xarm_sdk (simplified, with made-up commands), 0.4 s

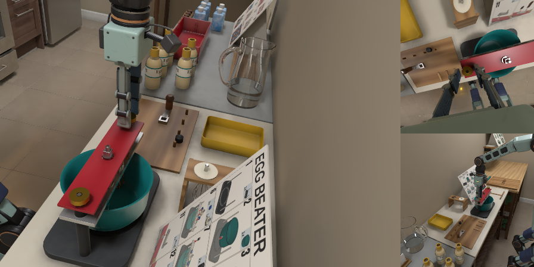R 502 89 1005, 1 0 -100, -1 -100 0, 41. Base. Camera 672 -449 1380, -3 81 -59, 98 15 15
arm.set_servo_cartesian([502.0, 88.8, 1004.6, 180.0, -0.4, -0.8])
arm.set_gripper_position(253)
base.move(0.0, 0.0, 0.0)

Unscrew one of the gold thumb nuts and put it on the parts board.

arm.set_servo_cartesian([502.0, 89.0, 1004.6, 179.9, -0.4, -0.7])
arm.set_gripper_position(2)
base.move(0.1, 0.0, 0.0)
